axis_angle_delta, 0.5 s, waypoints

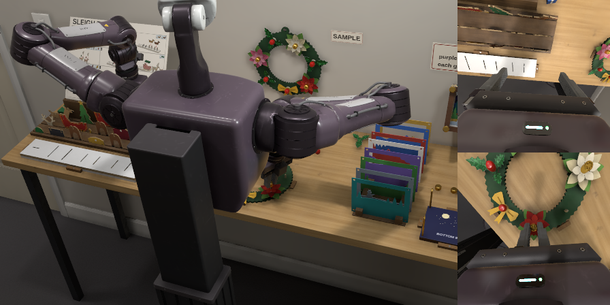R 328 -38 53, 12 21 -97, 86 -51 0, 14. L 372 424 209, 0 0 -100, 0 -100 0, 110. Base. Camera -958 -608 1242, 70 38 -60, 40 -91 -11

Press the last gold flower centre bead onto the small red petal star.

right position: 0.0 -0.1 -0.8; gripper: 0.0
left position: 0.0 0.0 0.0; rotation: 0.99 -0.11 0.01 0.1
base: 0.0 0.0 0.0
